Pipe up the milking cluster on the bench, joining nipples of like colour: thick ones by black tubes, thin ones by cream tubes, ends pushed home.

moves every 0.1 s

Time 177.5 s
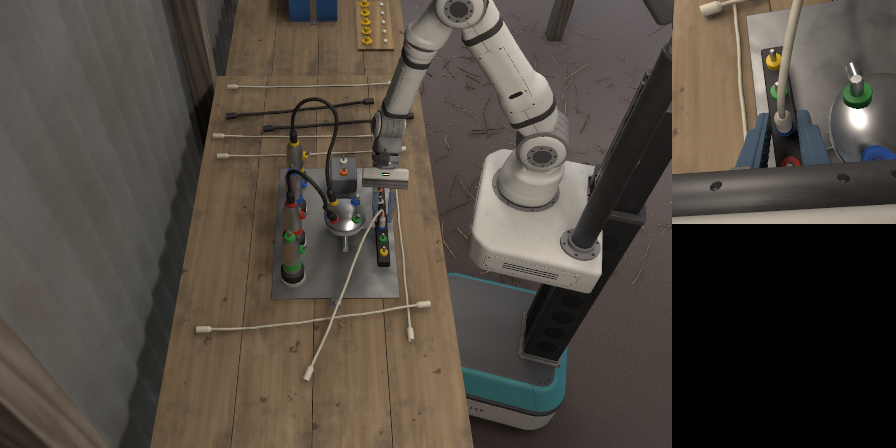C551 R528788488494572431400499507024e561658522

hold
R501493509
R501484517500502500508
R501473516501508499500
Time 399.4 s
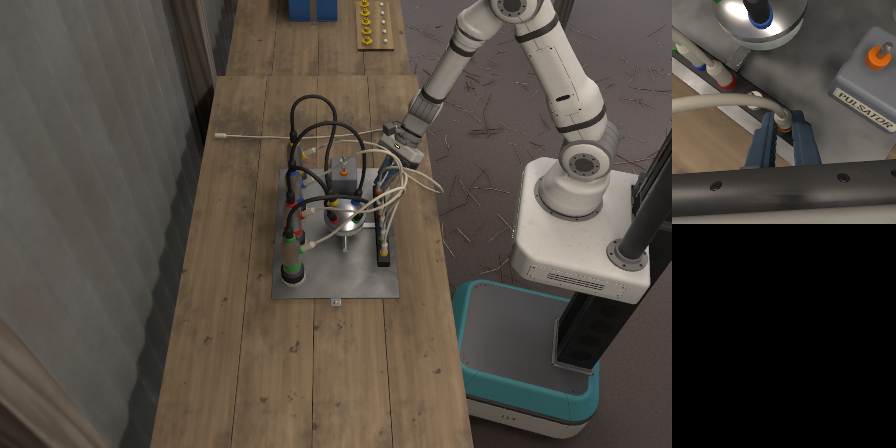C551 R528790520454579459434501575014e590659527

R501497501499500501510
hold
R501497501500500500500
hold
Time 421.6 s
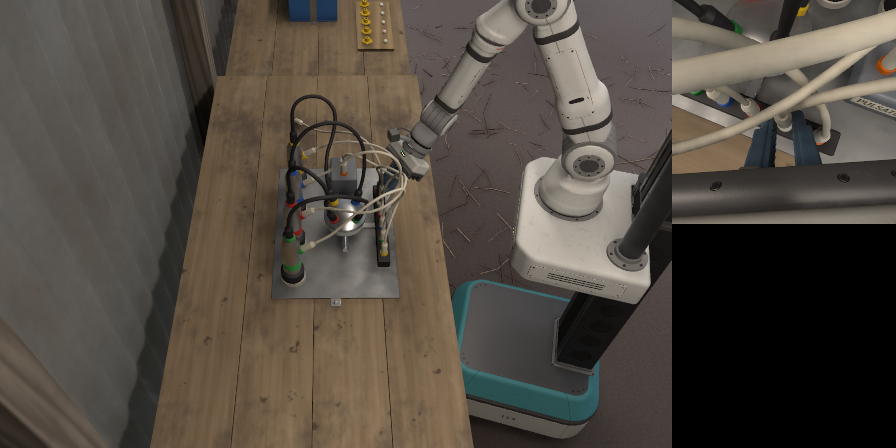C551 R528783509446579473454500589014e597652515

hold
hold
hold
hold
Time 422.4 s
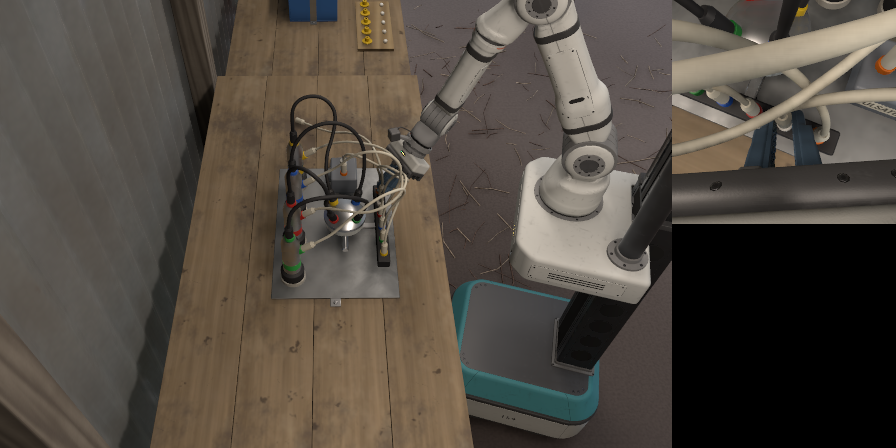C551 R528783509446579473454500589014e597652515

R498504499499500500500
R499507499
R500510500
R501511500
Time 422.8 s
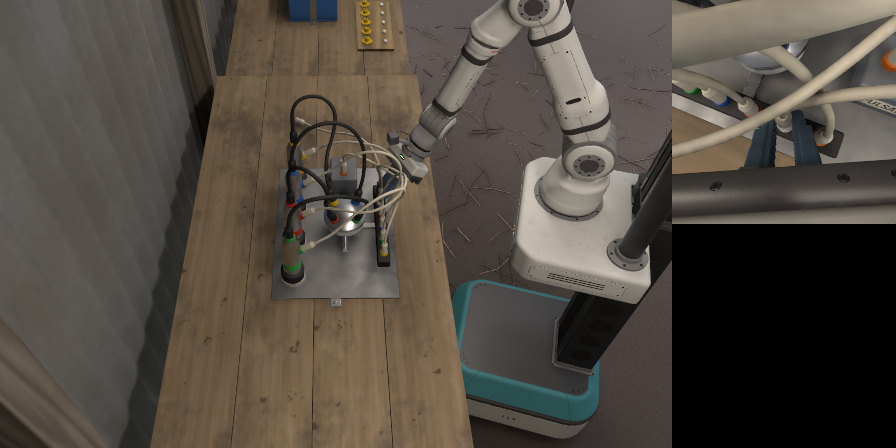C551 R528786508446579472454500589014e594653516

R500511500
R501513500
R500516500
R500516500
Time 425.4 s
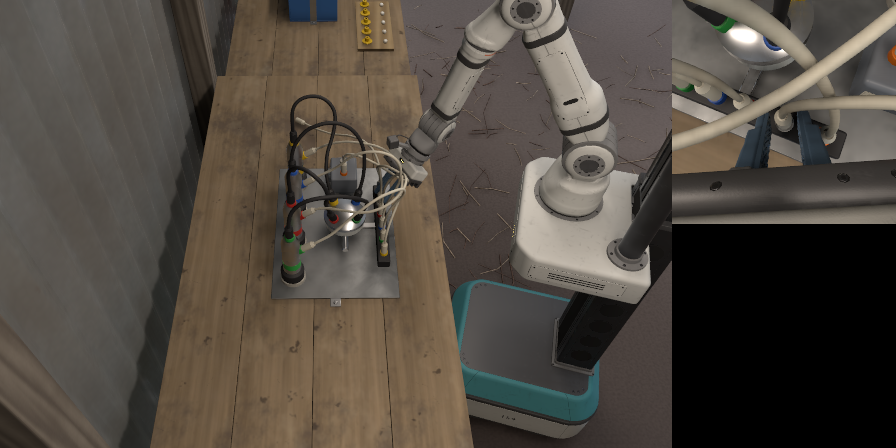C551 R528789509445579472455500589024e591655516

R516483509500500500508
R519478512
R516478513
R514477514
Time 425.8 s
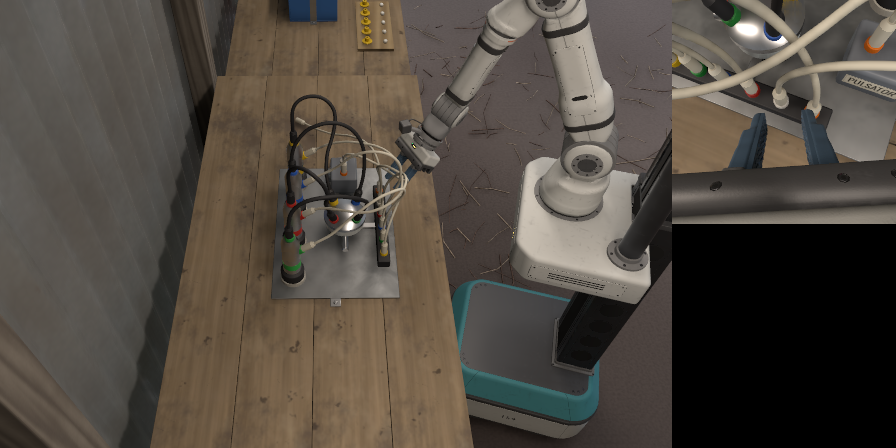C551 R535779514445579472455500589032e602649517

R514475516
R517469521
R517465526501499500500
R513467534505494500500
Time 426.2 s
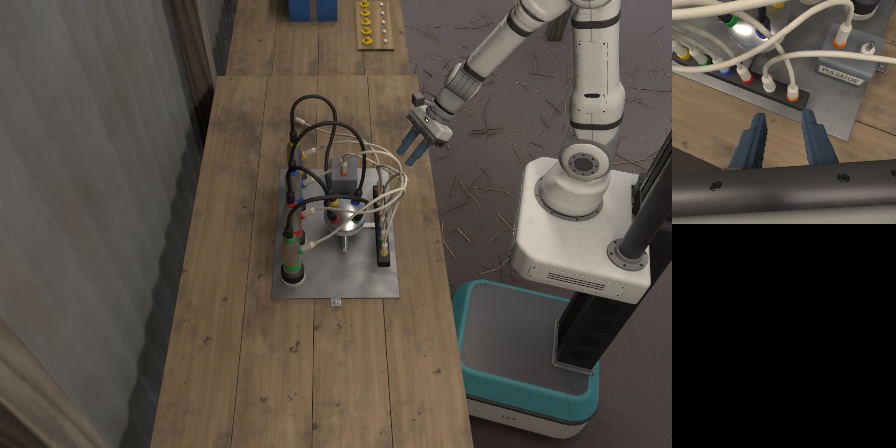C551 R542768522445579472454499589032e619643515

R507472539509490499500
R499478542512487498500
R494481541513486498500
R488487538513485498500
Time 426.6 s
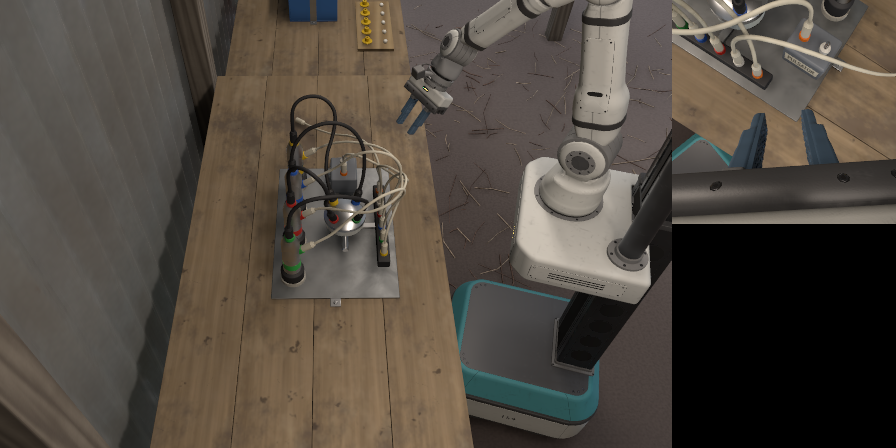C551 R543757539452584476439487578032e625642516

R482492534513485498500
R477496530514485498500
R476498526514485498500
R475500523513486498500
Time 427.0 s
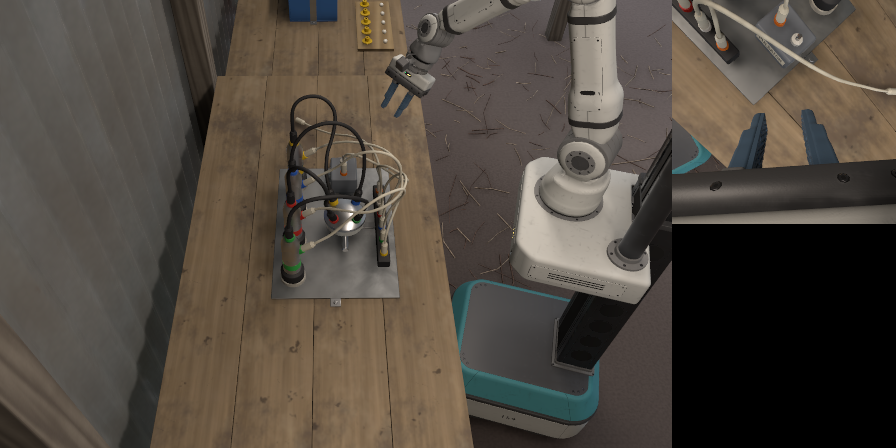C551 R533755553460590485421475556032e618644521

R474501521513486499500
R474502520513485499500
R474503519514485498500
R474503518514486498500
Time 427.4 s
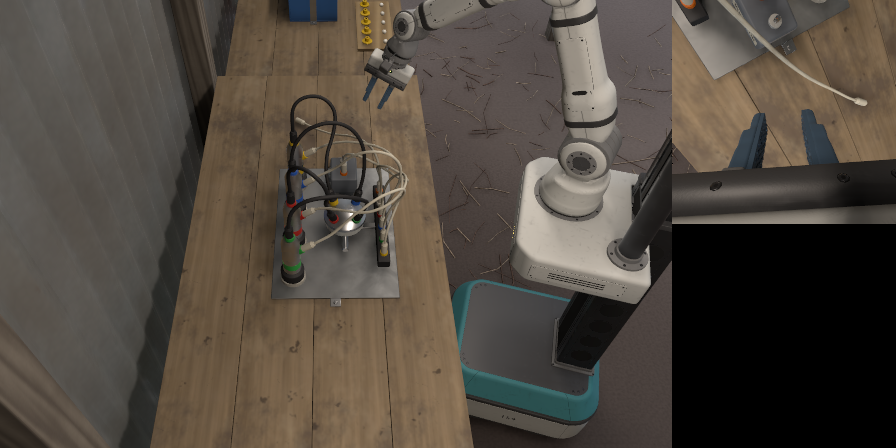C551 R522756562465593495411468532032e609648525

R474503517513486499500
R475503518513486499500
R475503518513486499500
R475503517513485498500
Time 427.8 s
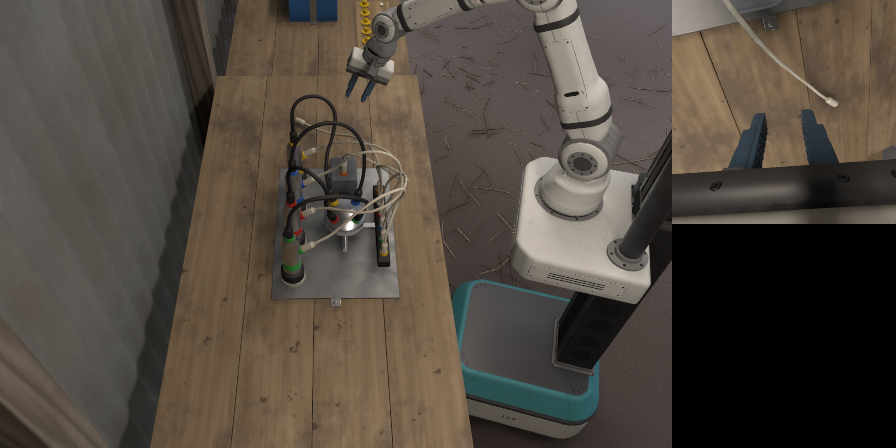C551 R511757569467594505406467507032e600653527

R475503517514485498500
R474503518514486499500
R474504518513486499500
R474505518513485498500
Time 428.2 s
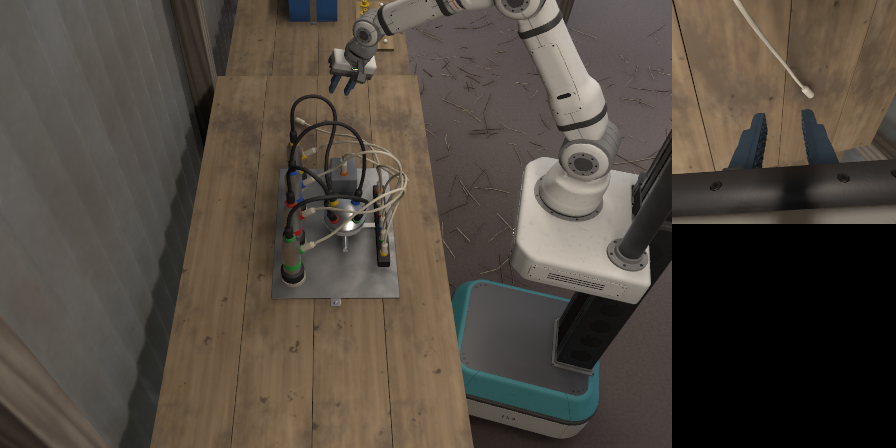C551 R500759577467593517407471480032e592658530

R474507518513485498500
R473509518513486499500
R473512518513486499500
R472515517514485499500
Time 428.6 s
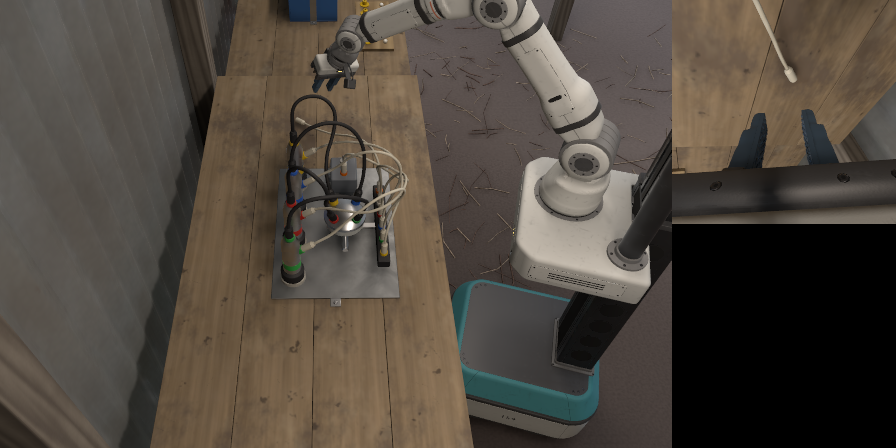C551 R489763585465590527413480455032e583665533

R473520516514485499500
R475527513513486499500
R477533511513486499500
R479537509512487499500
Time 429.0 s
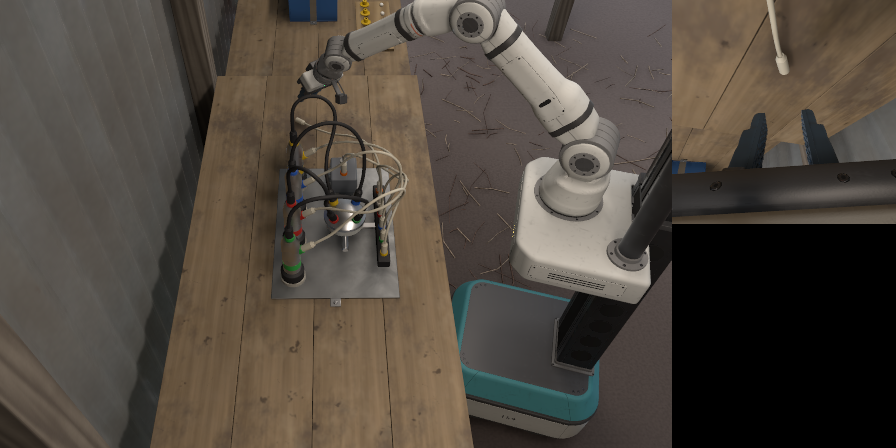C551 R478776591460584536424492435032e574676535

R481538507511488499500
R487534505507492499500
R493527502504495500500
R498515501
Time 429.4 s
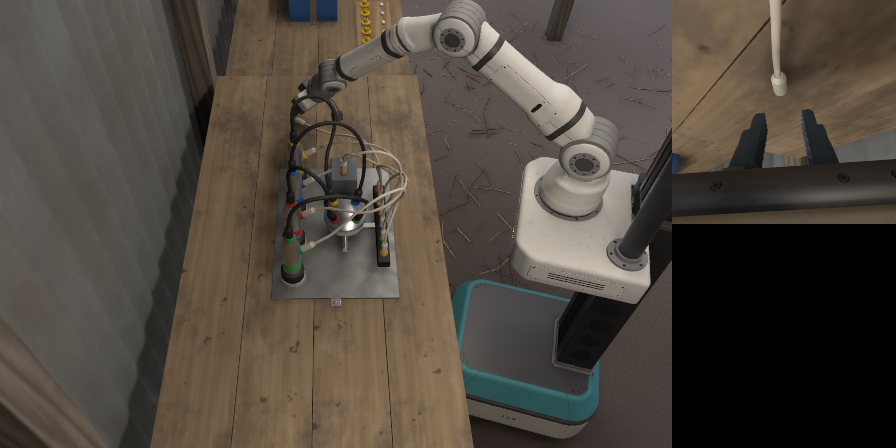C551 R473788593457581540431500427032e567686538

R500505500
hold
hold
R501509501
R502517501501501501500
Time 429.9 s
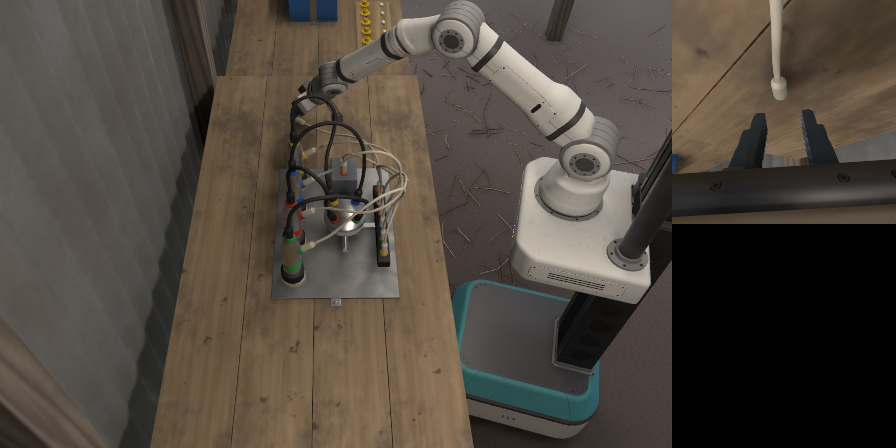C551 R473791593457581540432500427032e566688538

R502519501
R500514500
R500512500
R500511500
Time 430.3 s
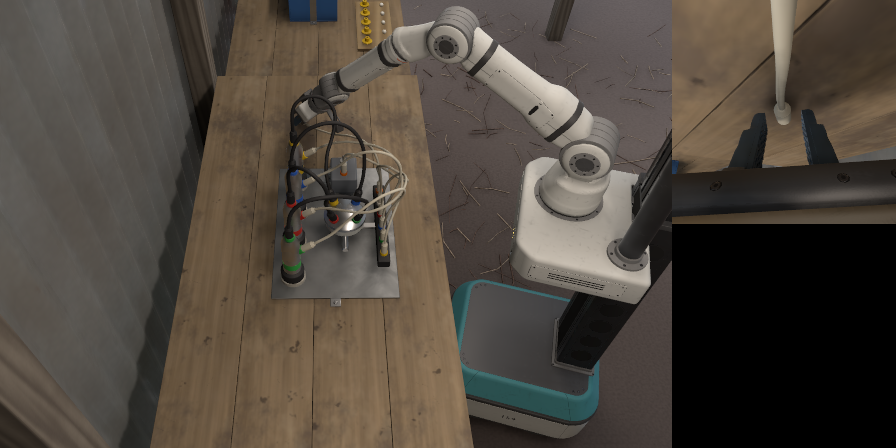C551 R473798593457580541431500428032e564692539

hold
R501502500
hold
R500500500500500500468
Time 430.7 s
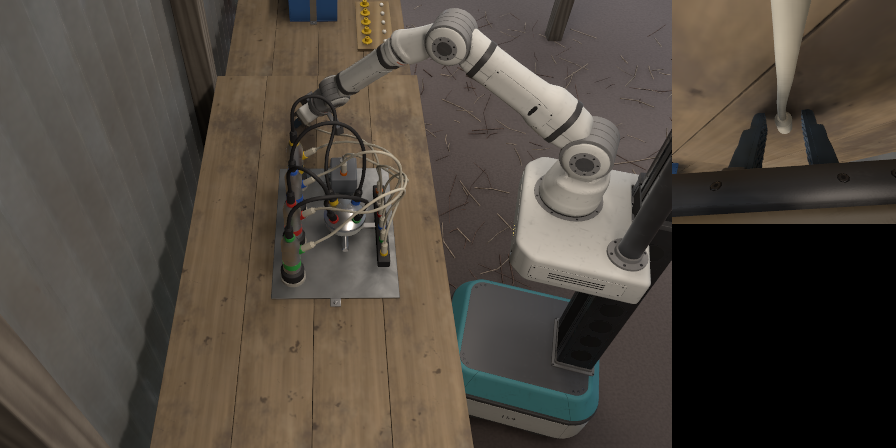C551 R473799593456580541431500428032e563693539

hold
hold
hold
hold
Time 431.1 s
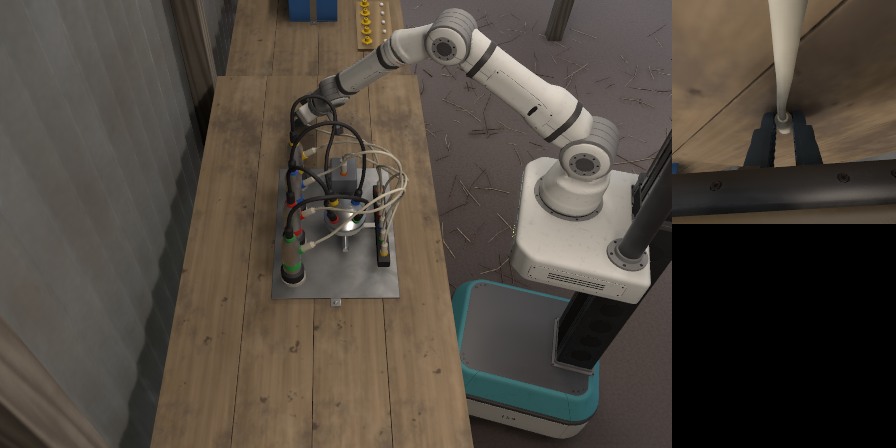C551 R473799593456580541431500428015e563693539

hold
hold
hold
R501490499
R503480498499500499500
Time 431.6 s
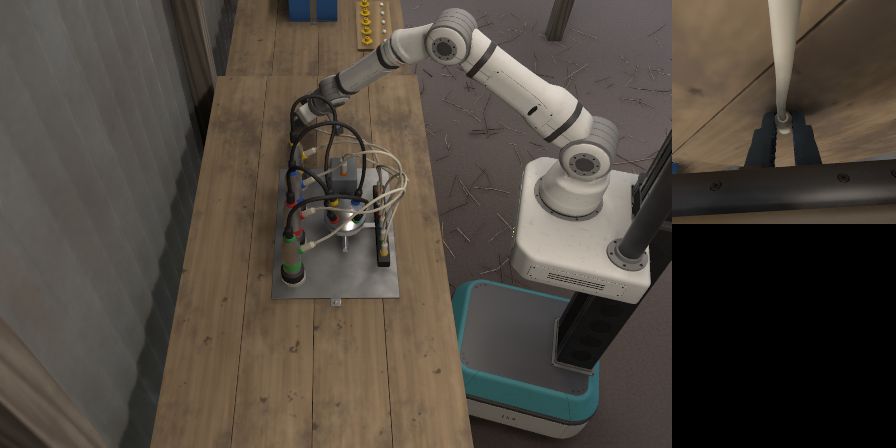C551 R473798593456580541431500428014e564692539

R510477492496501496500
R516479487493503494500
R521482481489504492500
R524483478486504490500
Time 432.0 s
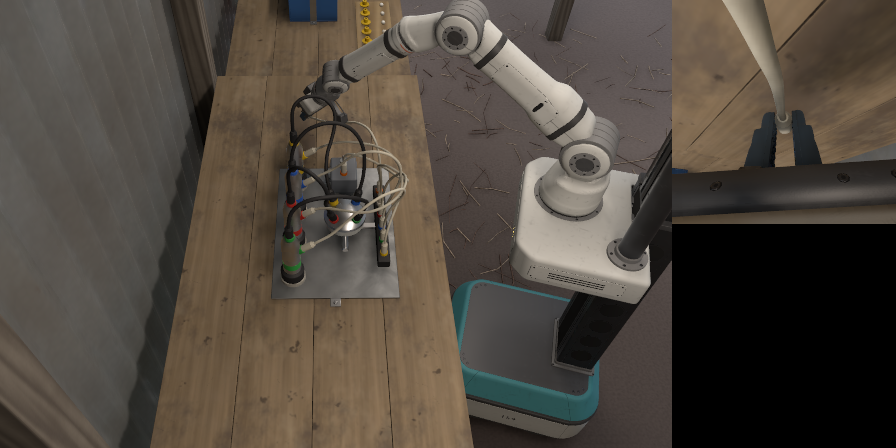C551 R479789588464587534429498430014e568683537

R524483478485503489500
R522484479485504489500
R519484481485504489500
R518484482485504488500
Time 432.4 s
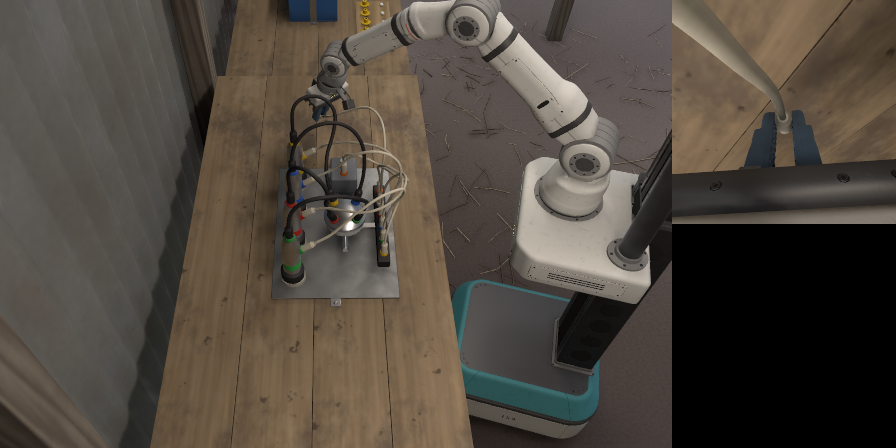C551 R488783578480597515425494434014e572678536

R517484482485504488500
R516483483485504489500
R515483484485504489500
R515482484485504489500
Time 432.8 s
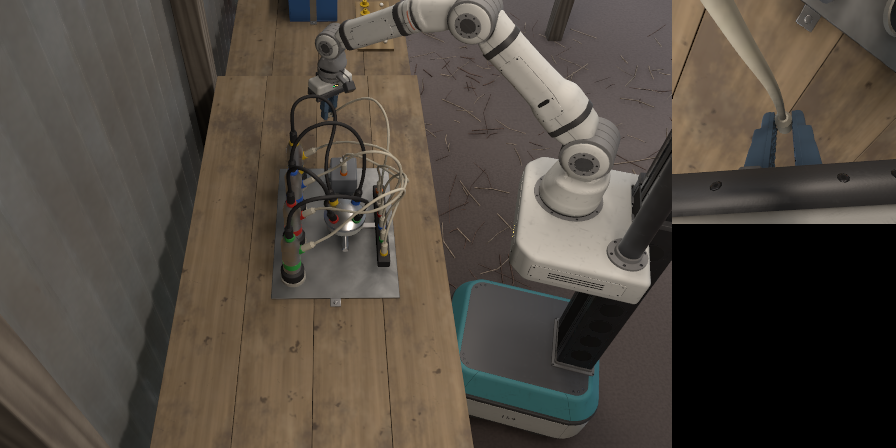C551 R495775571496600494420493440014e573678537

R515483483485504489500
R514483482485504489500
R514484480485504489500
R513485478485504489500
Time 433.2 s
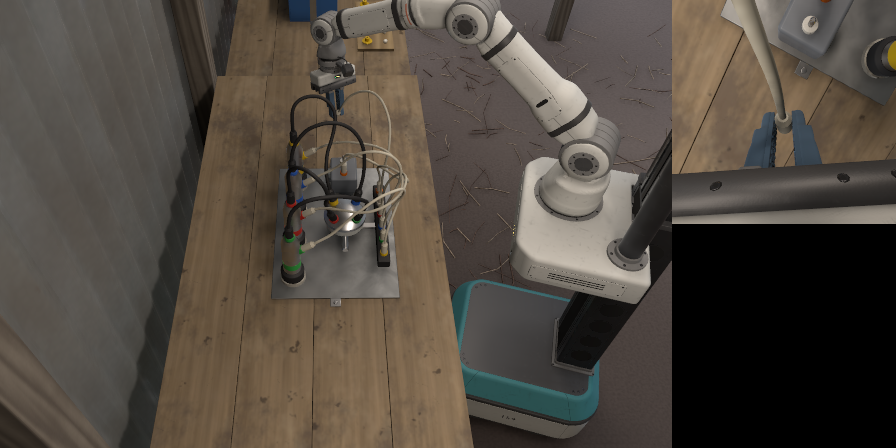C551 R501768563510596472416494446014e572680539

R512488474484504489500
R509493471484504489500
R506500467485504489500
R503507464486504489500
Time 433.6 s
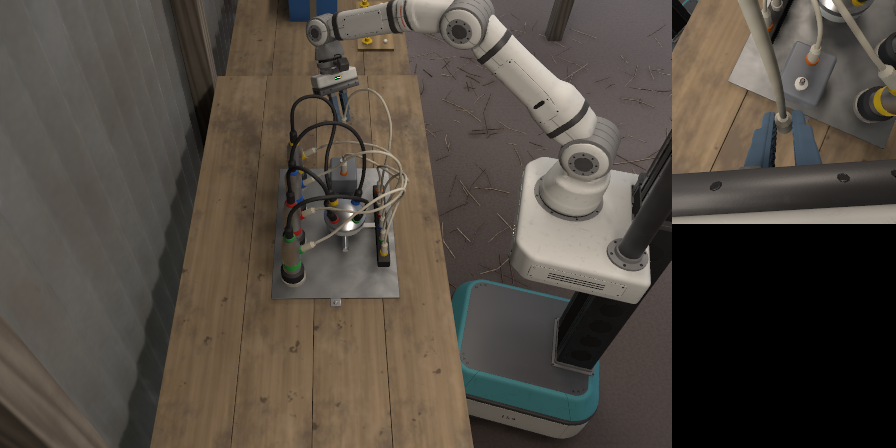C551 R505765551523584451412496452014e570684540

R501512464487503490500
R500516468488503491500
R500520479492502495500
R500520491497501498500
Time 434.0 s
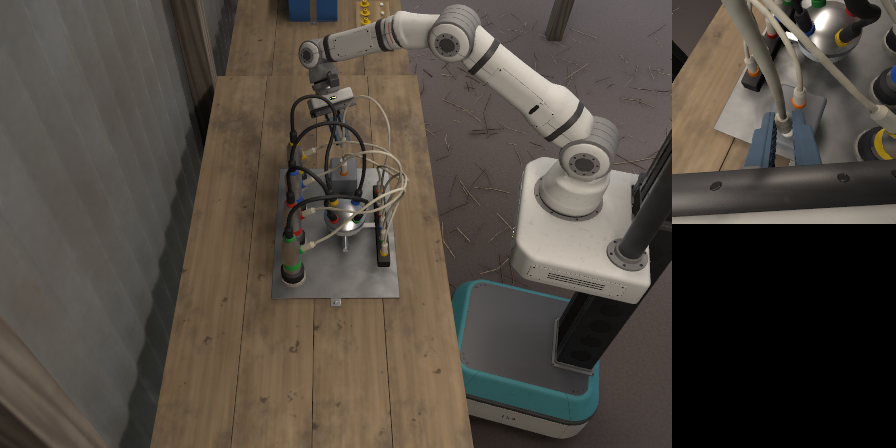C551 R505772538530572437410499456014e564691539

R501513498
hold
hold
hold
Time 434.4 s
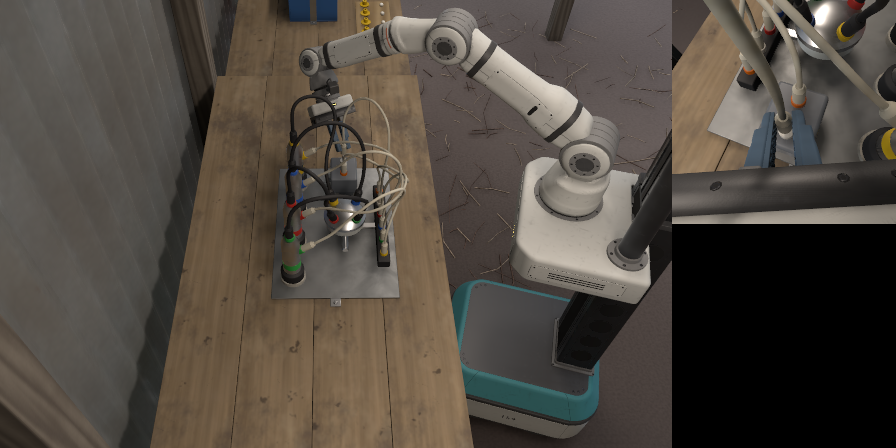C551 R505775537530571437410500456014e563693539

R500501499499500500500
R500503498
R501506498499500500500
R501509499
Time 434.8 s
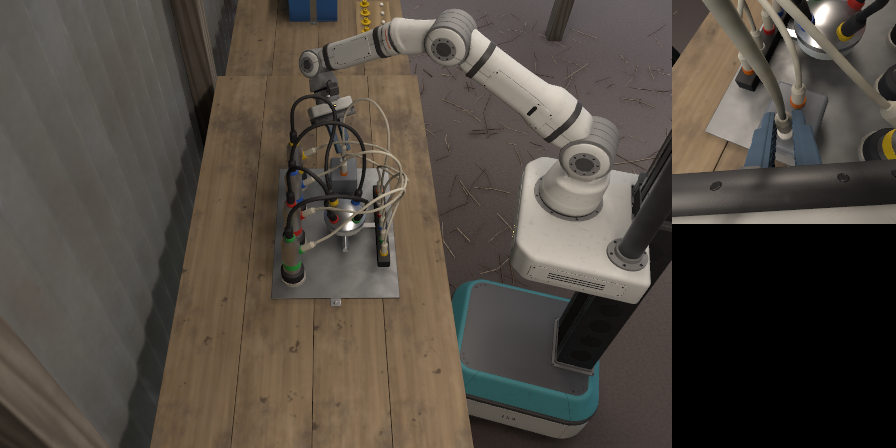C551 R505776537530571436410499456014e563693540

R500511500
R500512500
R500513500
R500515500
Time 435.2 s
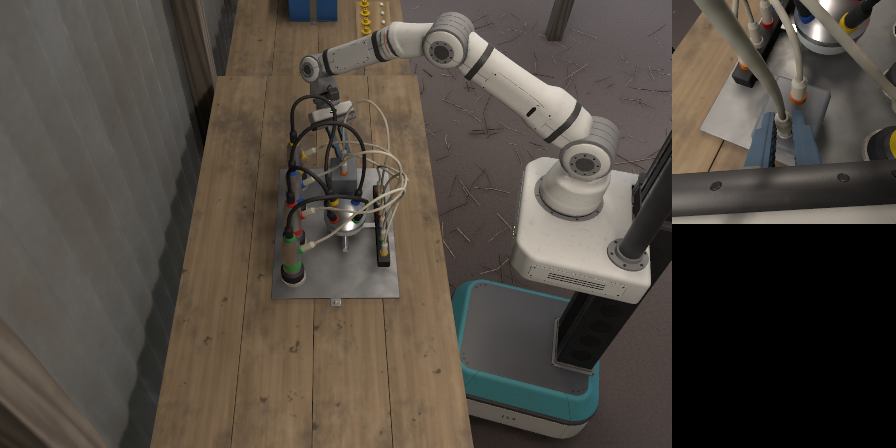C551 R505780537530570435410499456014e562696540

R500517500
R500519500
hold
hold
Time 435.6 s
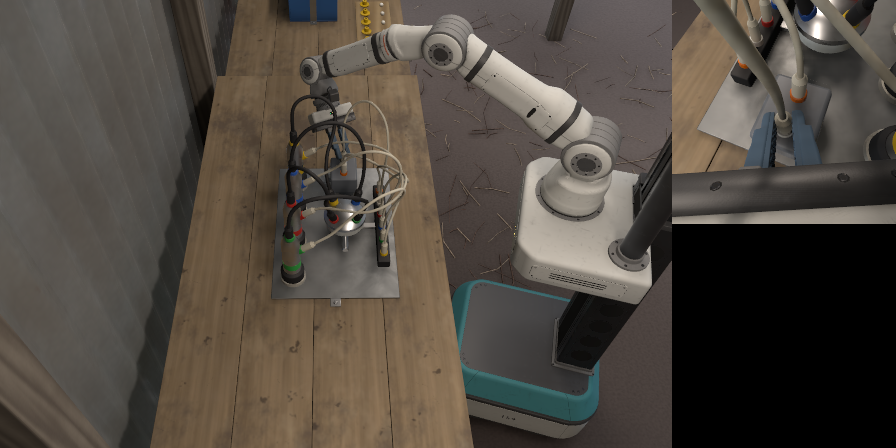C551 R505781537530569435410498456014e561698541

R500511500
R500505500
R500502500
R500499500
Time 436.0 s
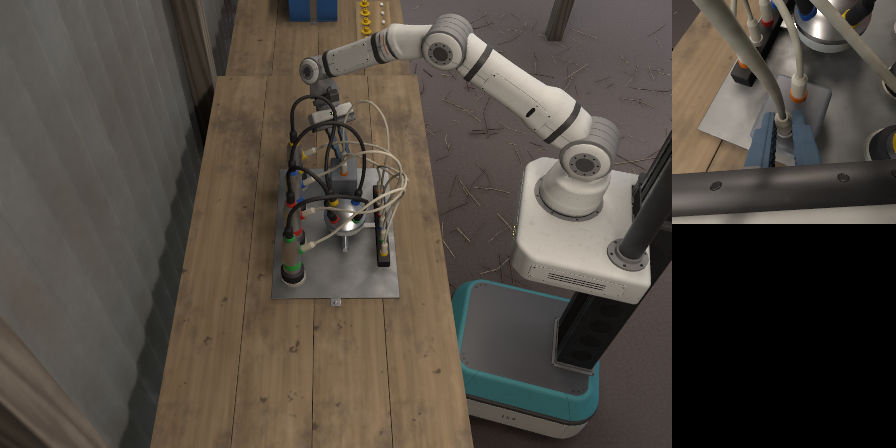C551 R505781537531570435410499456014e562697540

R500498500
hold
hold
R500498500500500500510
hold
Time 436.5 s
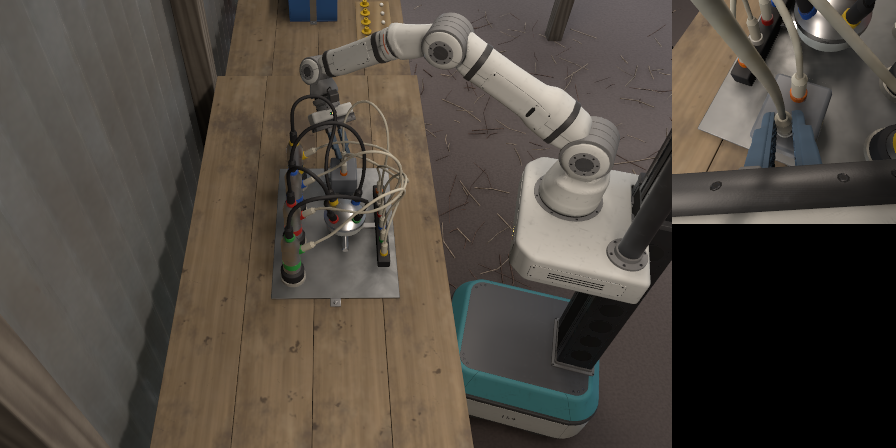C551 R505781537531571436410499456014e562696540

hold
hold
hold
hold
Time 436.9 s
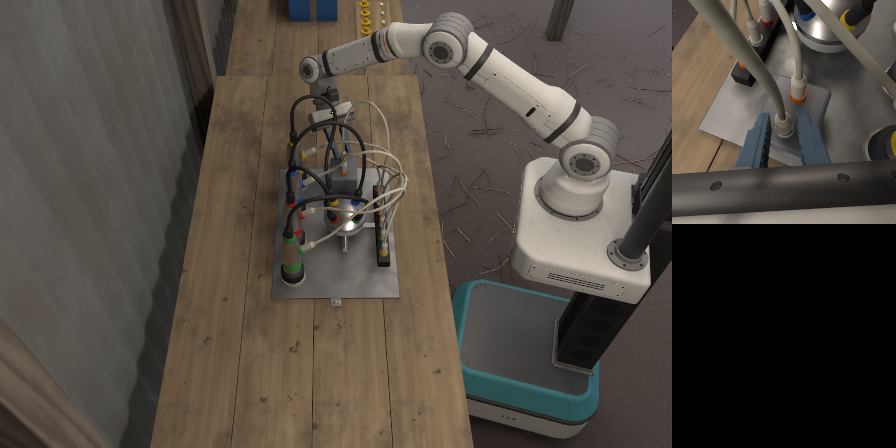C551 R505780537530571436410499456024e562696540

hold
hold
R498495506
R494490512500500500540
R492484518500500500540
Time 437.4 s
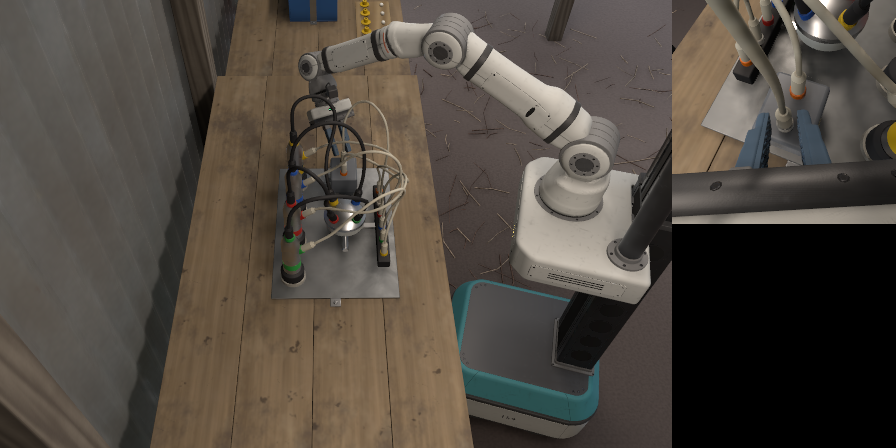C551 R504778539530570436410499456026e562697541

R491479519500501501540
R493474515500500500540
R496472509500499499536
R496476506
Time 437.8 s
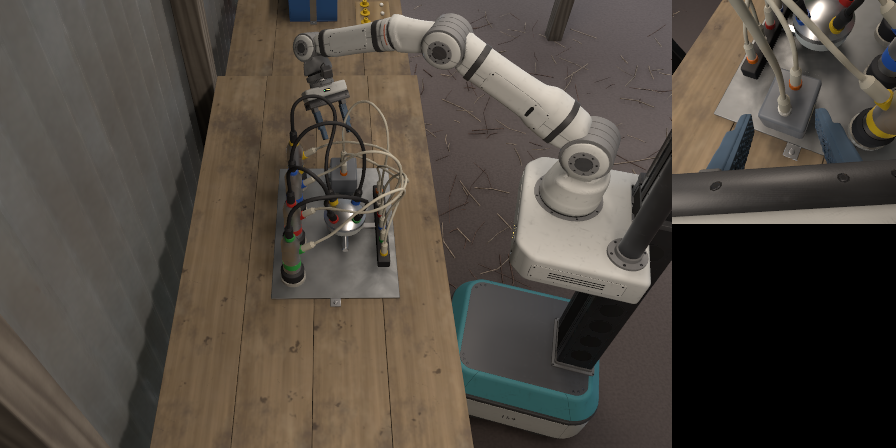C551 R501768546531571436410499456062e562698543

R497482507
R498490505
R499497502
hold
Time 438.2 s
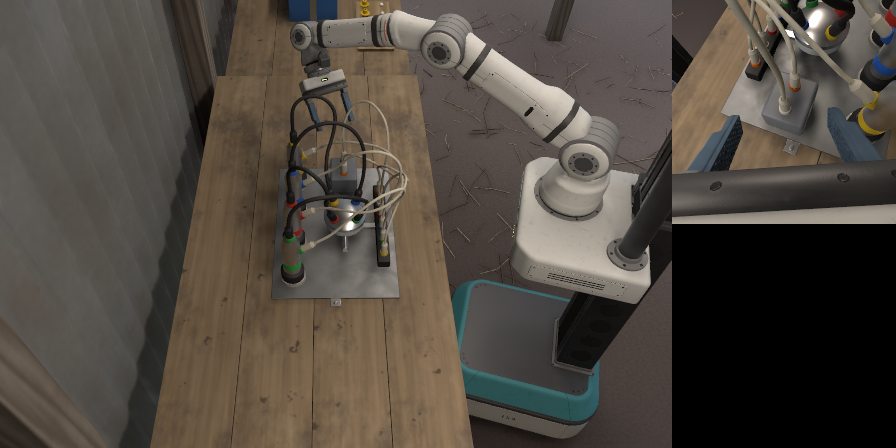C551 R500763548531571436410500456080e562699544

hold
R503497515502500502500
R506495531505500503500
R508494542507501503500
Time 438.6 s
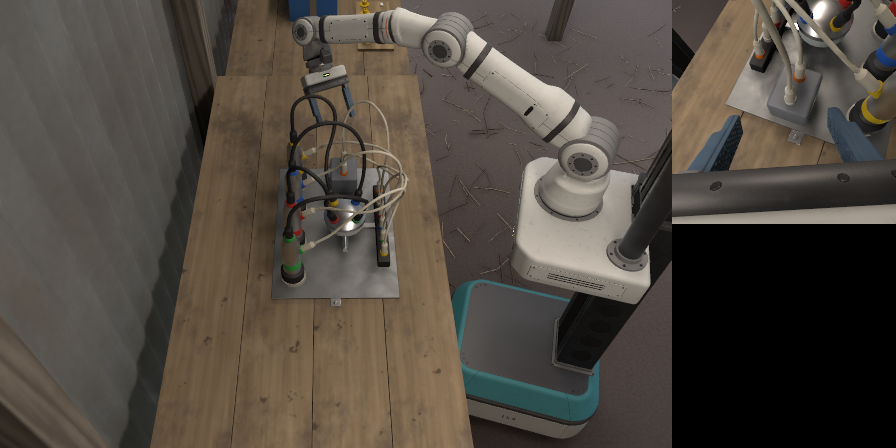C551 R501762554529573439410499456080e564699546

R509495544508500503500
R509494546508500504500
R509493546508500504500
R509494543507500504500
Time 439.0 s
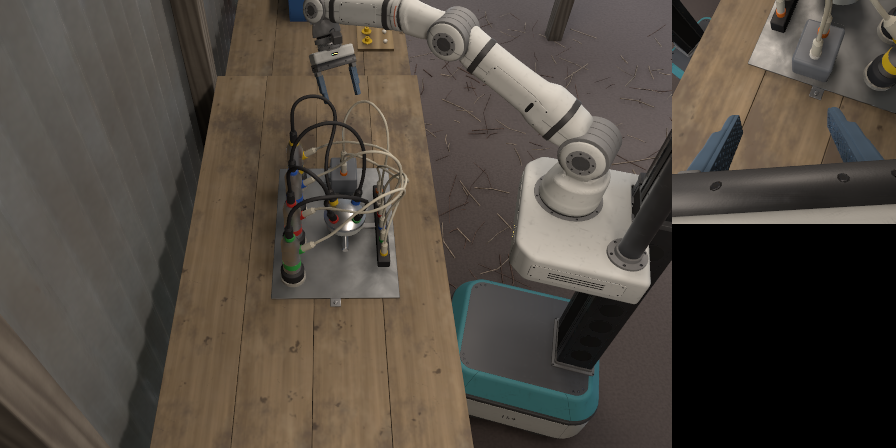C551 R505760573525581447410499456080e567700553

R507495536506500503500
R504497521
R501499507
R500500500501499500500
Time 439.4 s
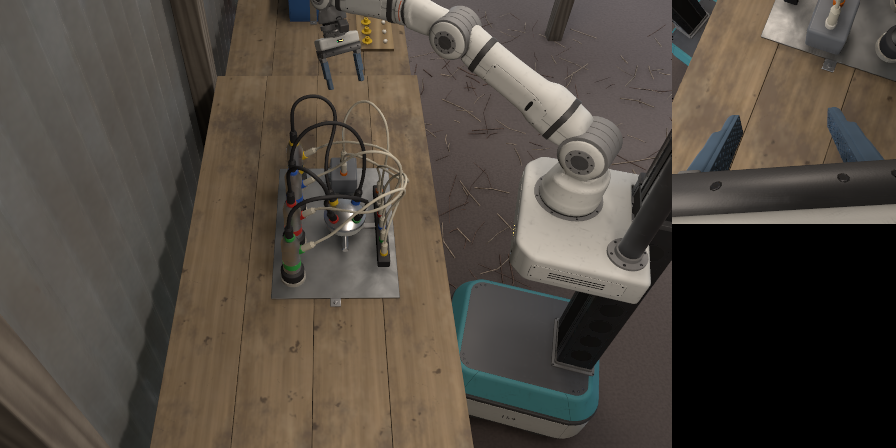C551 R507758583523585452410499457080e569702557

hold
hold
hold
hold
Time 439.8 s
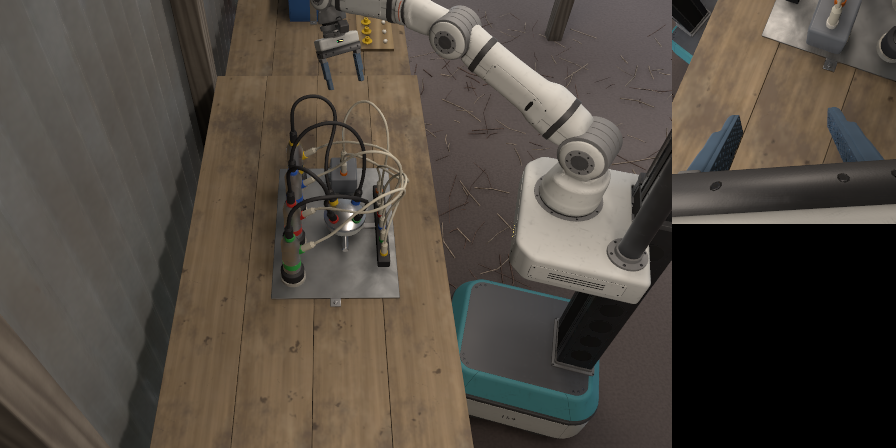C551 R507758583523585452410499456080e569701557

hold
R500500500
hold
hold
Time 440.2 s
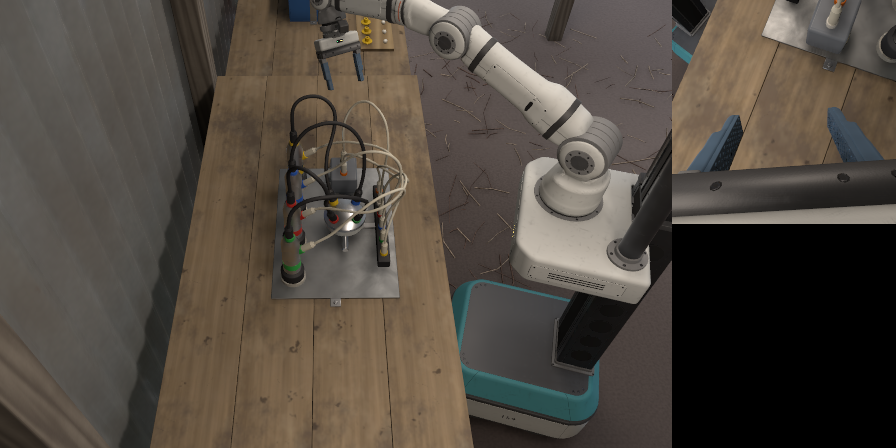C551 R507758583523585452410499456080e569702557

hold
hold
hold
hold
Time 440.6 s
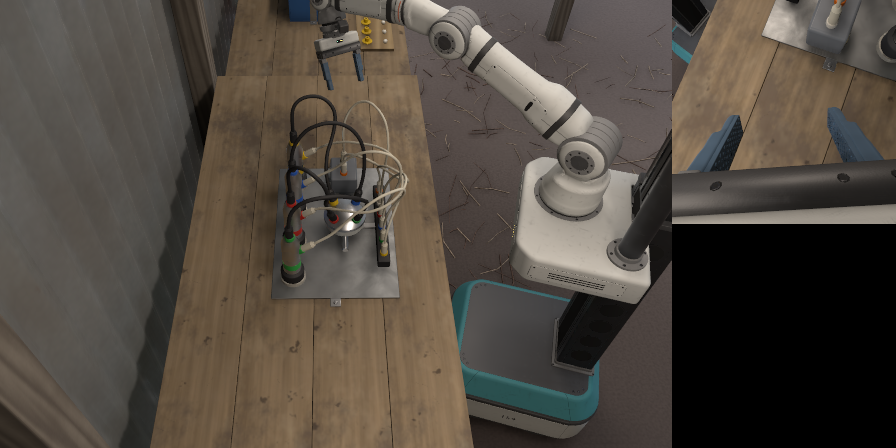C551 R507759583523585452410500456080e569702557

done
